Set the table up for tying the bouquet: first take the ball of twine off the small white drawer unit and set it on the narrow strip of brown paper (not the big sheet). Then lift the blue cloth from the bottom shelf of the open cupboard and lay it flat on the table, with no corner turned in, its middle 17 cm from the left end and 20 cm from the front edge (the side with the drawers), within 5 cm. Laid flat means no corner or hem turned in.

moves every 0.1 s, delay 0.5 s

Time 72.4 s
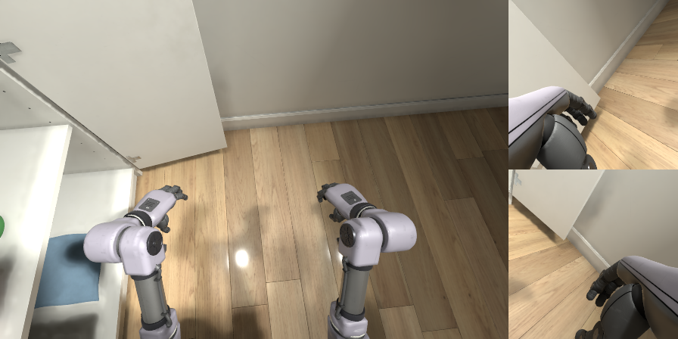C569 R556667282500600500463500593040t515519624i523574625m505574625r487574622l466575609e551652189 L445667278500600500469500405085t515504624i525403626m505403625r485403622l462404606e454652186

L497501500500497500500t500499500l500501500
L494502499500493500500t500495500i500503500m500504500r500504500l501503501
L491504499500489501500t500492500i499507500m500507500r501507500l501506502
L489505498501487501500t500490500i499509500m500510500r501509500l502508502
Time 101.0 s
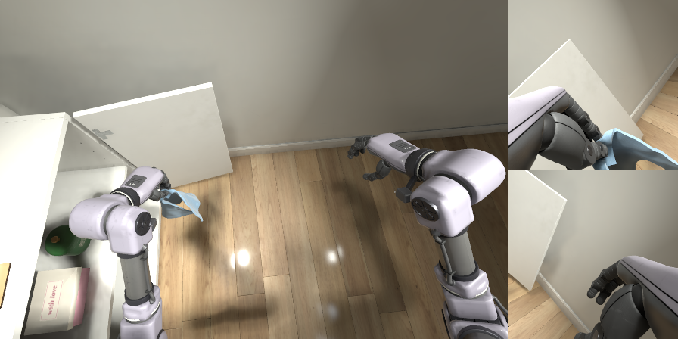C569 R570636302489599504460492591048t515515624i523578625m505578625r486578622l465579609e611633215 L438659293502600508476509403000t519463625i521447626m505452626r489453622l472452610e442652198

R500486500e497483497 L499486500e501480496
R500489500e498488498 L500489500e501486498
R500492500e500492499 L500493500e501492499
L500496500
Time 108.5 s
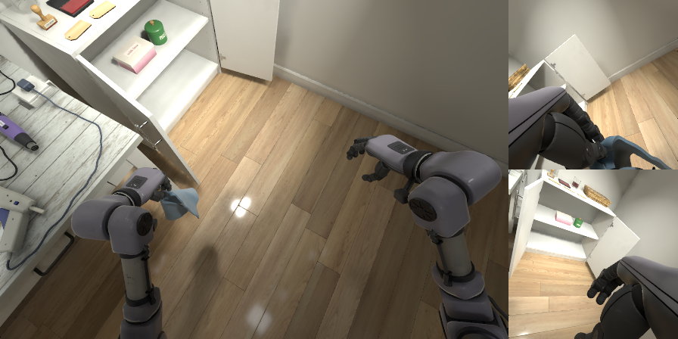C569 R570637302489599504460491591048t515515624i523578625m505578625r486578622l465579609e608636213 L438660293502600509475509403000t517463625i521447626m505451626r489453622l472452610e440653192

B452529544
B458526538
B466521532
B475516524
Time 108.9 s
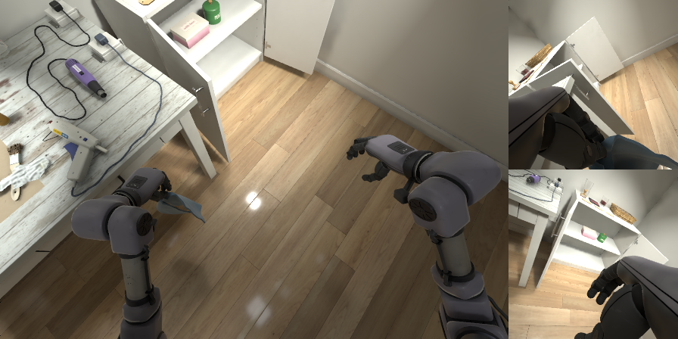C570 R570638302489599504460492591048t515515624i523578625m505578625r486578622l465579609e608636213 L438660293502600509475509403000t517463625i521447626m505451626r489453622l472452610e440653193

B483511516
B491506508
B496505505
B496511508
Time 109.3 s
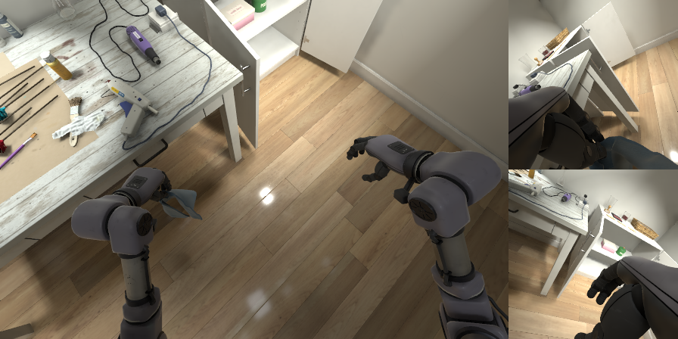C570 R570638302489599504460492591048t515515624i523578625m505578625r486578622l465579609e609636214 L438660293502600509475509403000t517463625i521447626m505451627r489453622l472452610e441653195

B493522516
B488533524
B483542532
B479550538
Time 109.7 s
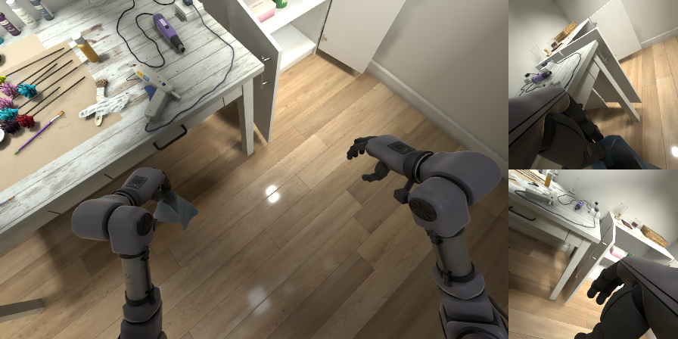C570 R570638302489599504460491591048t515515624i523578625m505578625r486578622l465579609e610635214 L438660293502600509475509403000t517463625i521447626m505451627r489453622l472452610e442653197

B478555542
B476561547
B474564549
B474563549
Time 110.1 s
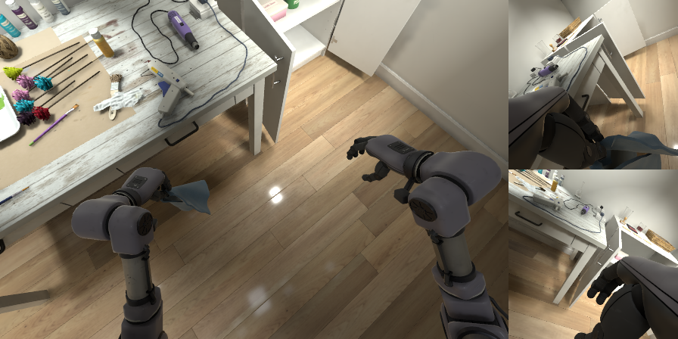C569 R570637302489599504460491591048t515515624i523578625m505578625r486578622l465579609e607635214 L439660293502600509476509403000t517463625i521447626m505451627r489453622l472452610e439653195

B474562548
B475560547
B477556543
B480550538
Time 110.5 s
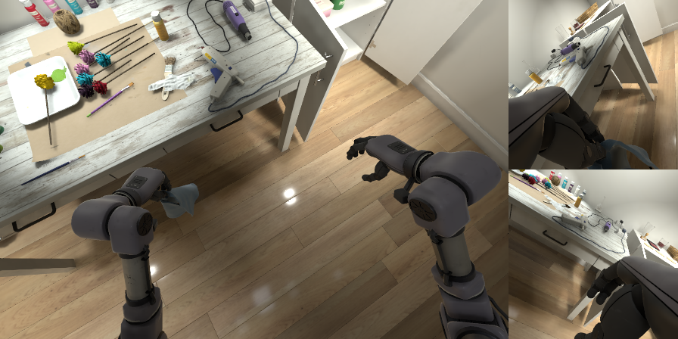C569 R570637302489599504460491591048t515515624i523578625m505578625r486578622l465579609e606636214 L438660293502600509476509403000t516463625i521447626m505450627r489453622l472452610e438653194

B483543533
B487533526
B491524518
B496513510
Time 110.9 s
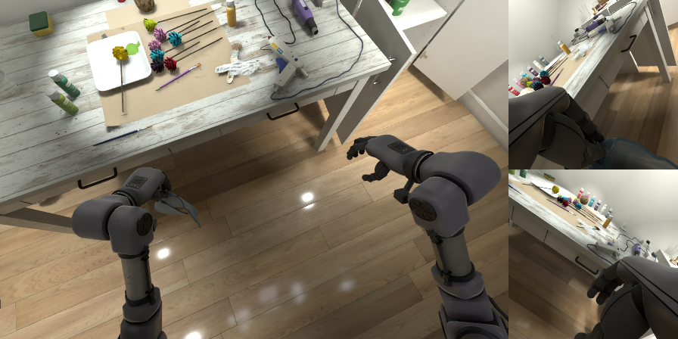C569 R570638302489599504460492591048t515515624i523578625m505578625r486578622l465579609e607636215 L438660293502600509475509403000t516463625i521447626m505450627r489453622l472452610e439653195

B499507504
B502509504
B505519509
B507532515
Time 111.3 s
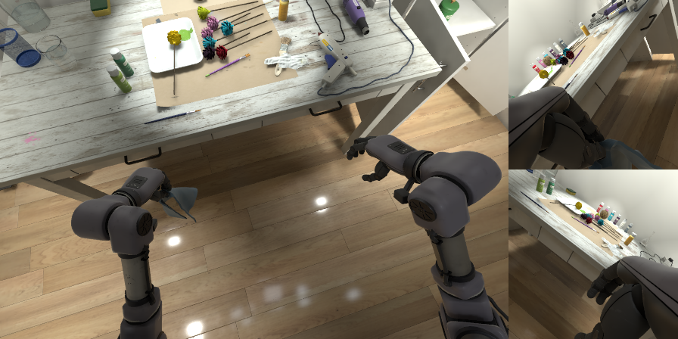C570 R570638302489599504460492591048t515515624i523578625m505578625r486578622l465579609e609636214 L438660293502600509475509403000t516463625i521447626m505450627r489453622l472452610e441653196

B509544520
B510553524
B511560527
B512565530
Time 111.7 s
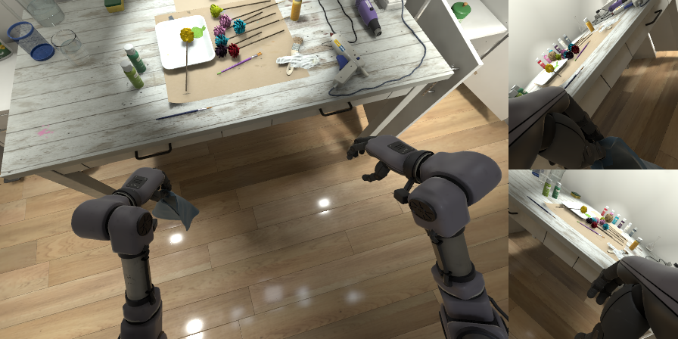C569 R570637302489599504460492591048t515515624i523578625m505578625r486578622l465579609e609635215 L439660293502600509476509403000t516462625i521447626m505450627r489453622l472452610e440653197

B513568531
B513568531
B512566530
B512562529
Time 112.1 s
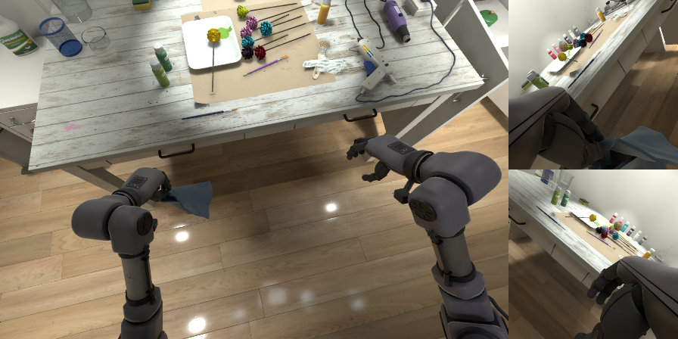C569 R570637302489599504460491591048t515515624i523578625m505578625r486578622l465579609e607635216 L439660293502600509476509403000t516462625i521447626m505450627r489453622l472452610e438653197

B511555525
B509547522
B508539518
B506529513
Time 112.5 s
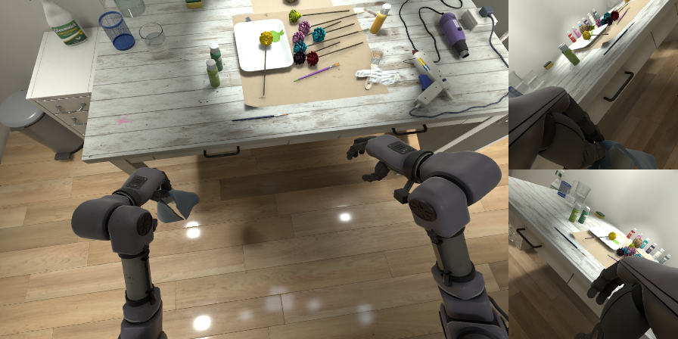C569 R570637302489599504460491591048t515515624i523578625m505578625r486578622l465579609e606636216 L438660293502600509475509403000t515462625i521447626m505450627r489453622l472452610e438653197

B504518508
hold
hold
hold
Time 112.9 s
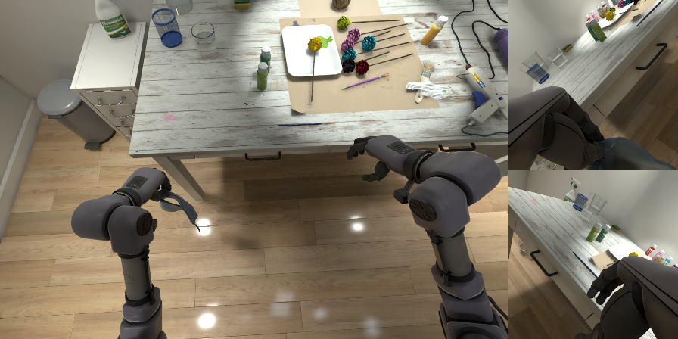C569 R570637302489599504460491591048t515515624i523578625m505578625r486578622l465579609e608636215 L438660293502600509475509403000t515462625i521447626m505450627r489453622l472452610e440653197

hold
hold
hold
hold
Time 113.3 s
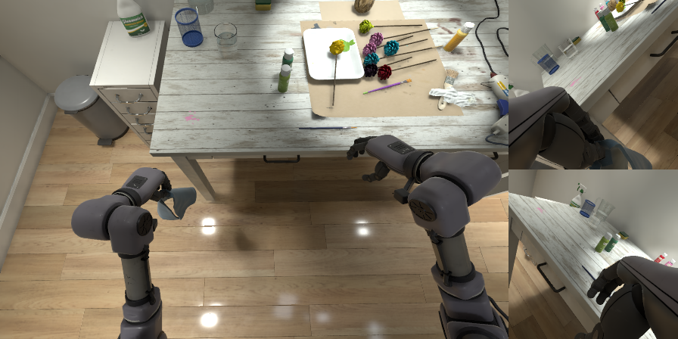C569 R570638302489599504460491591048t515515624i523578625m505578625r486578622l465579609e611636214 L438660293502600509475509403000t515462625i521447626m505450627r489453622l472452610e442653197

hold
hold
hold
hold
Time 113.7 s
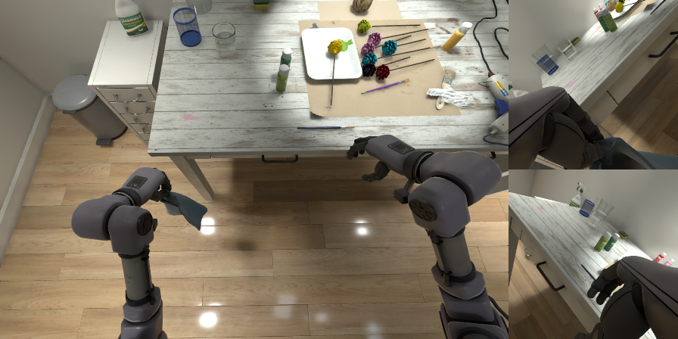C569 R570637302489599504460491591048t515515624i523578625m505578625r486578622l465579609e610635214 L438660293502600509475509403000t515462625i521447626m505450627r489453622l472452610e442653197

hold
hold
hold
hold
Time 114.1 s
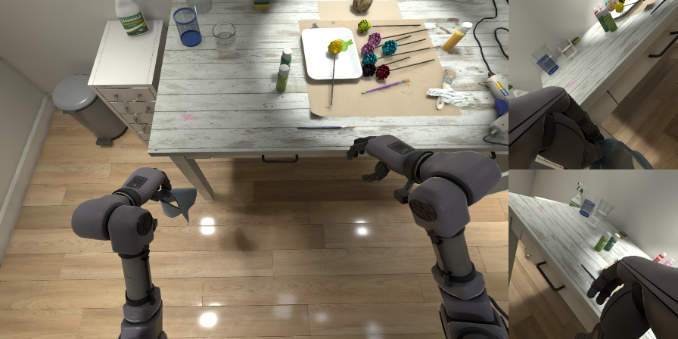C569 R570637302489599504460491591048t515515624i523578625m505578625r486578622l465579609e610635214 L438660293502600509475509403000t515462625i521447626m505450627r489453622l472452610e442653197

hold
hold
hold
hold
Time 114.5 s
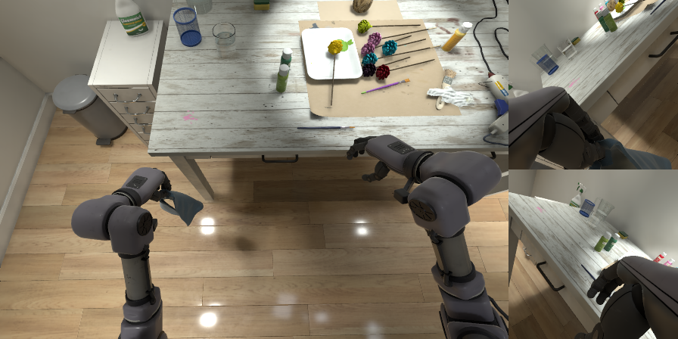C569 R570637302489599504460491591048t515515624i523578625m505578625r486578622l465579609e610635214 L438660293502600509475509403000t515462625i521447626m505450627r489453622l472452610e442653197

hold
hold
hold
hold
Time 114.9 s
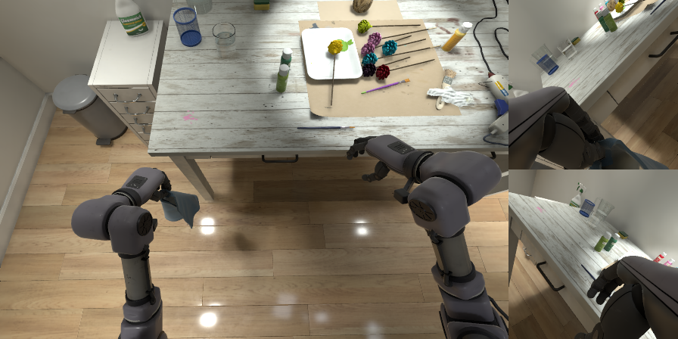C569 R570637302489599504460491591048t515515624i523578625m505578625r486578622l465579609e610635214 L438660293502600509475509403000t515462625i521447626m505450627r489453622l472452610e442653197

hold
hold
hold
hold
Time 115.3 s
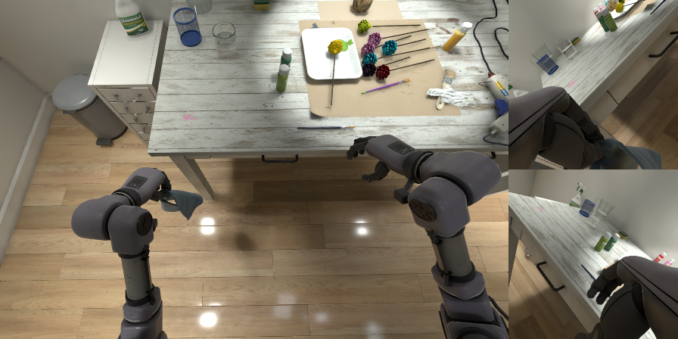C569 R570637302489599504460491591048t515515624i523578625m505578625r486578622l465579609e610635214 L438660293502600509475509403000t515462625i521447626m505450627r489453622l472452610e442653197

hold
hold
hold
hold
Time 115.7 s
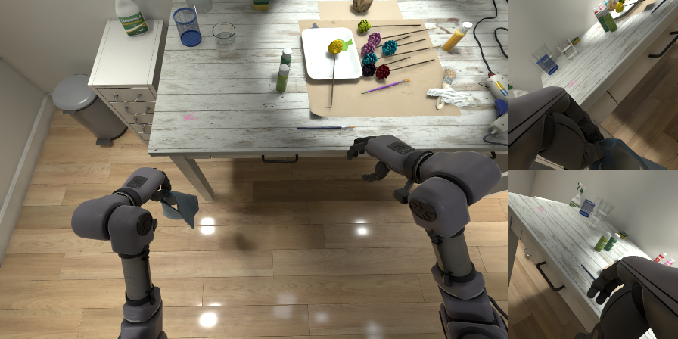C569 R570637302489599504460491591048t515515624i523578625m505578625r486578622l465579609e610635214 L438660293502600509475509403000t515462625i521447626m505450627r489453622l472452610e442653197

hold
hold
hold
hold
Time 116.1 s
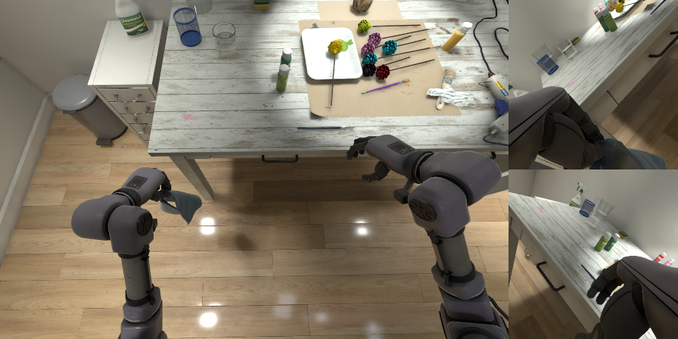C569 R570637302489599504460491591048t515515624i523578625m505578625r486578622l465579609e610635214 L438660293502600509475509403000t515462625i521447626m505450627r489453622l472452610e442653197

hold
hold
hold
hold
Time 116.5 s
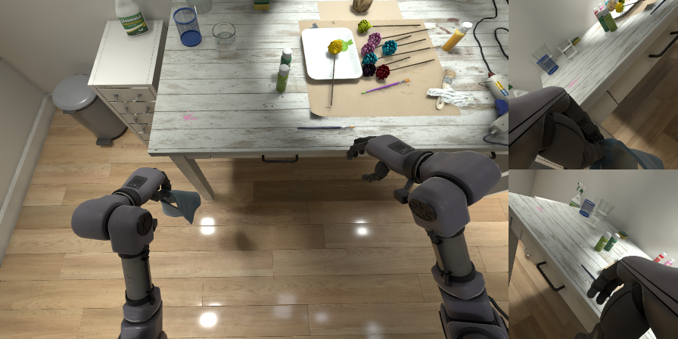C569 R570637302489599504460491591048t515515624i523578625m505578625r486578622l465579609e610635214 L438660293502600509475509403000t515462625i521447626m505450627r489453622l472452610e442653197

hold
hold
hold
hold
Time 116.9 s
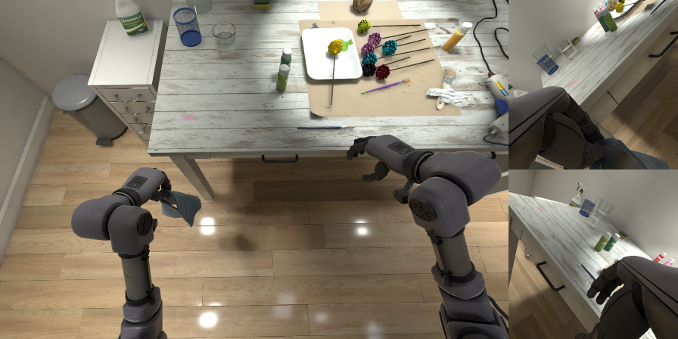C569 R570637302489599504460491591048t515515624i523578625m505578625r486578622l465579609e610635214 L438660293502600509475509403000t515462625i521447626m505450627r489453622l472452610e442653197

hold
hold
hold
hold
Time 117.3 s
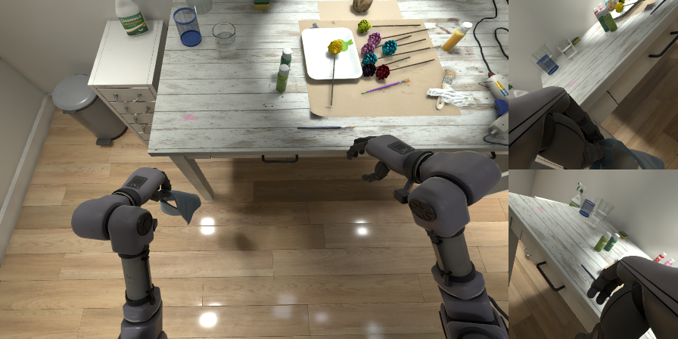C569 R570637302489599504460491591048t515515624i523578625m505578625r486578622l465579609e610635214 L438660293502600509475509403000t515462625i521447626m505450627r489453622l472452610e442653197

hold
hold
hold
hold
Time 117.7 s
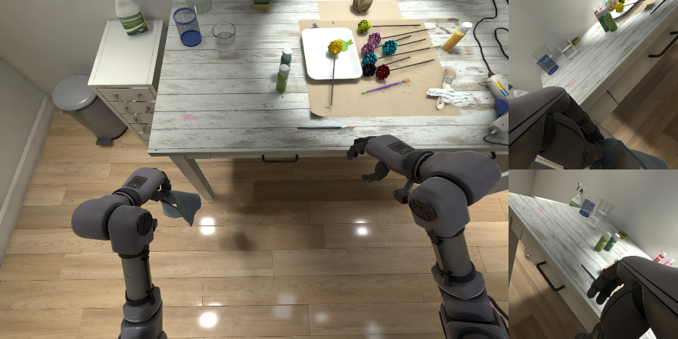C569 R570637302489599504460491591048t515515624i523578625m505578625r486578622l465579609e610635214 L438660293502600509475509403000t515462625i521447626m505450627r489453622l472452610e442653197

hold
hold
hold
hold
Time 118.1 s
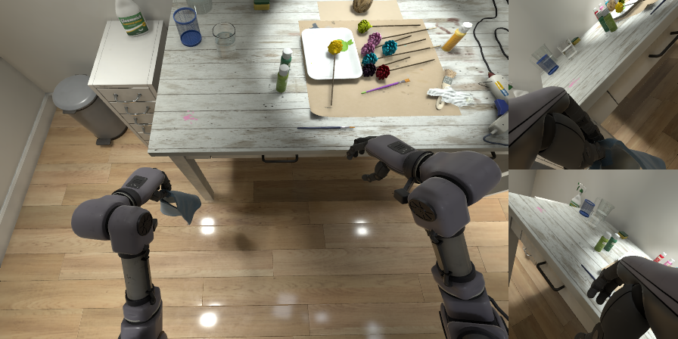C569 R570637302489599504460491591048t515515624i523578625m505578625r486578622l465579609e610635214 L438660293502600509475509403000t515462625i521447626m505450627r489453622l472452610e442653197

hold
hold
hold
hold
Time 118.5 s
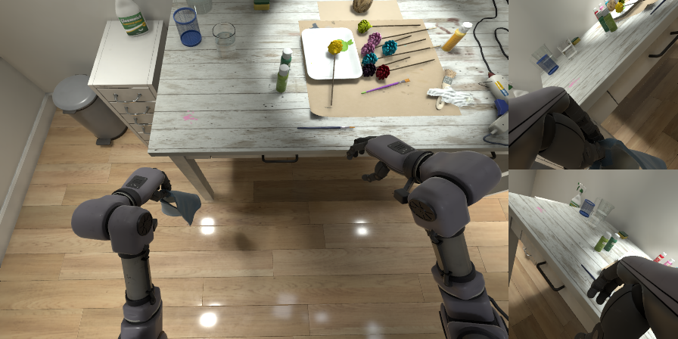C569 R570637302489599504460491591048t515515624i523578625m505578625r486578622l465579609e610635214 L438660293502600509476509403000t515462625i521447626m505450627r489453622l472452610e442653197

hold
hold
hold
hold
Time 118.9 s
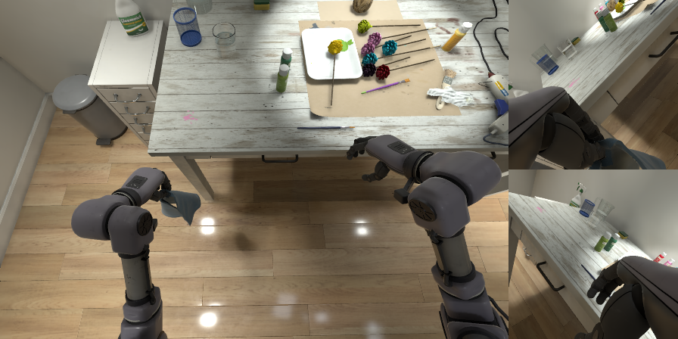C569 R570637302489599504460491591048t515515624i523578625m505578625r486578622l465579609e610635214 L438660293502600509476509403000t515462625i521447626m505450627r489453622l472452610e442653197

hold
hold
hold
hold
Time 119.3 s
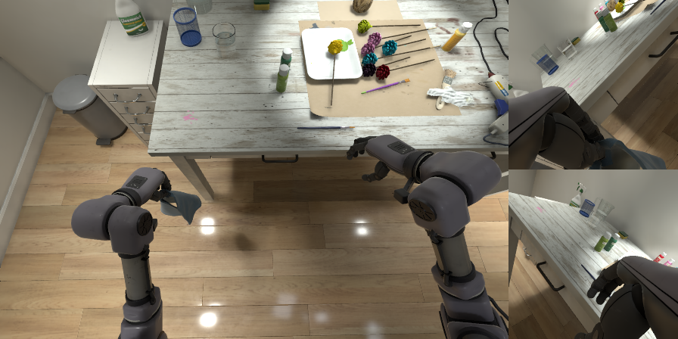C569 R570637302489599504460491591048t515515624i523578625m505578625r486578622l465579609e610635214 L438660293502600509476509403000t515462625i521447626m505450627r489453622l472452610e442653197

hold
hold
hold
hold
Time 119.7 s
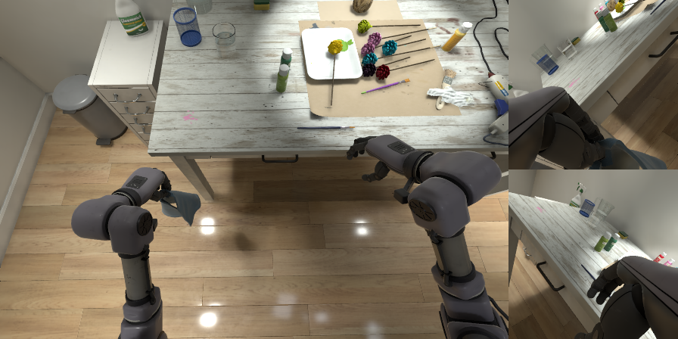C569 R570637302489599504460491591048t515515624i523578625m505578625r486578622l465579609e610635214 L438660293502600509476509403000t515462625i521447626m505450627r489453622l472452610e442653197

hold
hold
hold
L493499502
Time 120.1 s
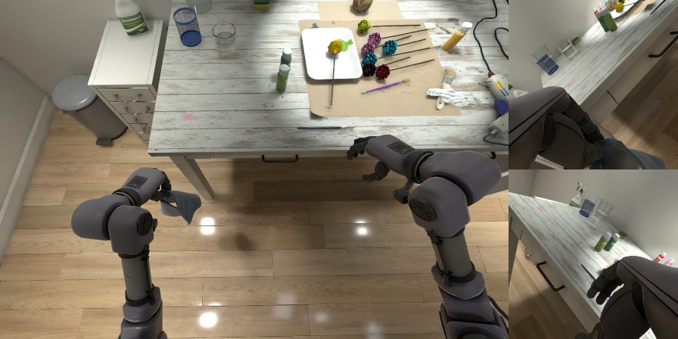C569 R570637302489599504460491591048t515515624i523578625m505578625r486578622l465579609e610635214 L438660293502600509476509403000t515462625i521447626m505450627r489453622l472452610e442653197

L485498505
L475496508499499500500
L470495510
L464494512499499500500
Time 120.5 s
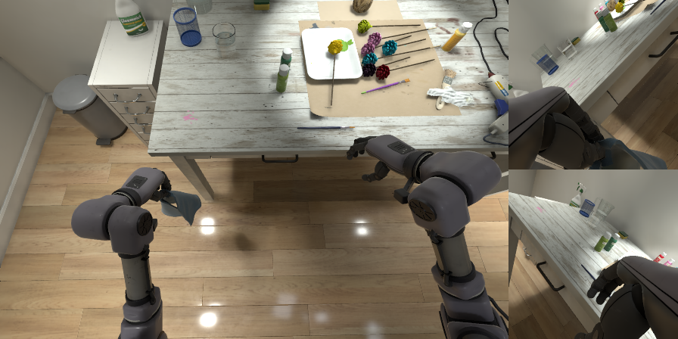C569 R570637302489599504460491591048t515515624i523578625m505578625r486578622l465579609e610635214 L438660293502600509476509403000t515462625i521447626m505450627r489453622l472452610e442653197

L459494513499499500500
L457493514499498500500
L460494513
L468495511500499500500
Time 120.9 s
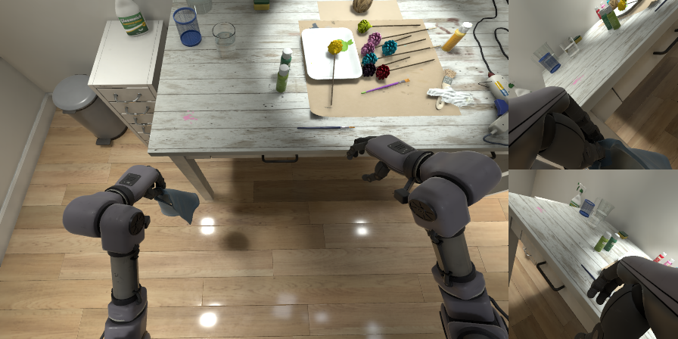C569 R570637302489599504460491591048t515515624i523578625m505578625r486578622l465579609e610635214 L431659296502600508476508403000t515462625i521447626m505450627r489453622l472452610e423650198

L474496509
L481497507500499501500
L487498504
L494499502
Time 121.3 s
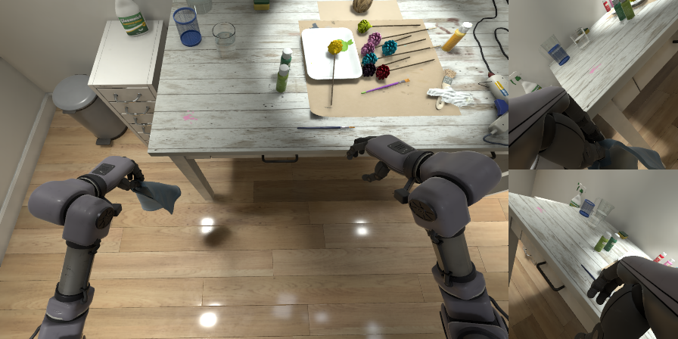C569 R570637302488599504460491591048t515515624i523578625m505578625r486578622l465579609e611635214 L414657301502600506478506403000t515462625i521448626m505450627r489453622l472452610e395635199

hold
hold
hold
hold
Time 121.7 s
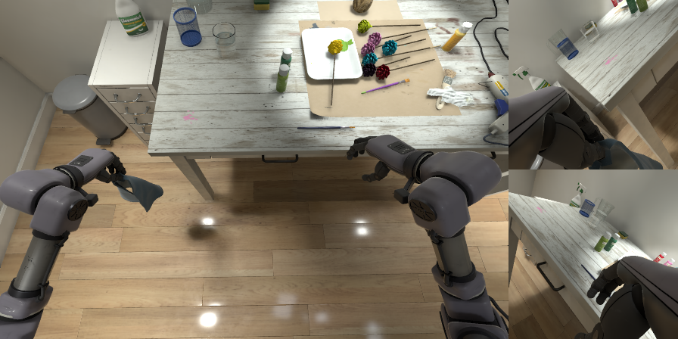C569 R570637302488599504460491591048t515515624i523578625m505578625r486578622l465579609e611635214 L404655305501600505479506402000t515462625i521448626m505450627r489453622l472452610e386628200

hold
hold
hold
hold
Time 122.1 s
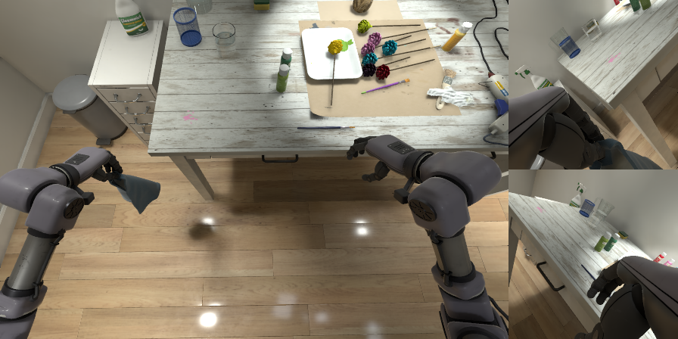C569 R570637302489599504460491591048t515515624i523578625m505578625r486578622l465579609e610635214 L403655305501600506479506402000t515462625i521448626m505450627r489453622l472452610e385627200

hold
hold
L504500505499500500500
L509501510
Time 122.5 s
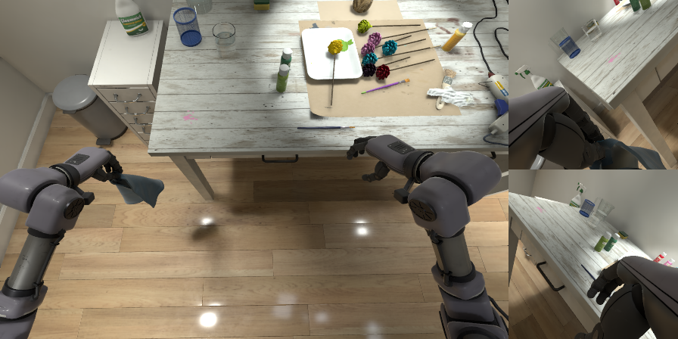C569 R570637302489599504460491591048t515515624i523578625m505578625r486578622l465579609e610635214 L403655305501600506479506402000t515462625i521448626m505450627r489453622l472452610e385627200

L515501516
L518502520
L522502525
L526502528
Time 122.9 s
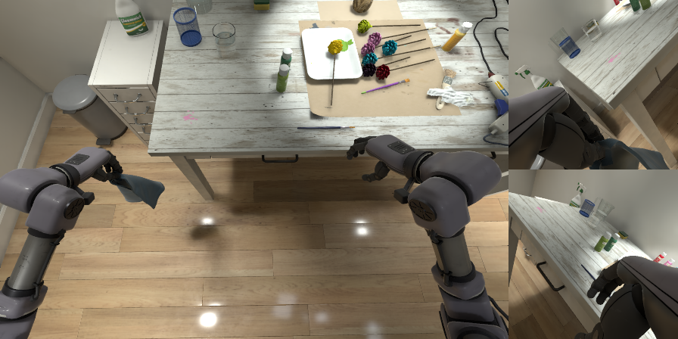C569 R570637302489599504460491591048t515515624i523578625m505578625r486578622l465579609e610635214 L403655305501600506479506402000t515462625i521448626m505450627r489453622l472452610e387629201

L529501530
L528501530
L527501530500500500500
L527500530
